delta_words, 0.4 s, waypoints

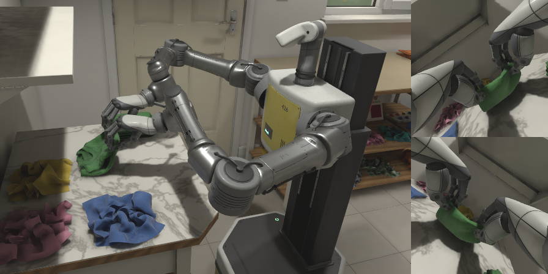R -280 571 1047, -47 83 -30, -70 -56 -44, 4, tips 18 44 132, 24 64 135, 6 65 135, -11 61 131. L -248 569 952, -56 83 -4, 82 56 7, 3, tips 18 -44 132, 25 -63 135, 6 -64 135, -11 -59 132. Base. Camera 1457, 2 49 87, 100 -5 0

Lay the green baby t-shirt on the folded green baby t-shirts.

R left 6 up 2 away 16 tipaway 0 close 4t501513495i499491497m500495498r500500500 L left 6 up 2 away 16 tipleft 1 close 3t501487495i498510497m500506498r500499500 B500500500
